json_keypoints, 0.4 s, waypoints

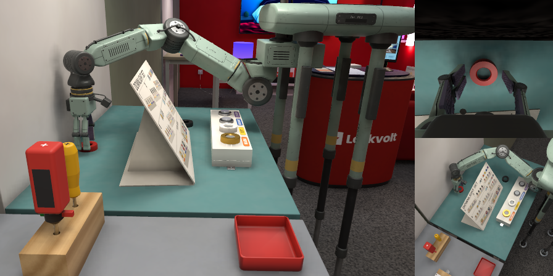R 794 239 29, 0 0 -100, 0 -100 0, 75. Base. Camera 424 1253 413, -1 -94 -34, -100 0 3
{"arm": {"points": [794.3, 239.3, 149.0, 794.2, 286.9, 29.0, 794.1, 191.7, 29.0]}, "base": [0.0, 0.0, 0.000]}

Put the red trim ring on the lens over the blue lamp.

{"arm": {"points": [794.7, 237.6, 143.8, 794.5, 285.2, 23.7, 794.3, 190.0, 23.8]}, "base": [-0.1, -0.1, 0.000]}
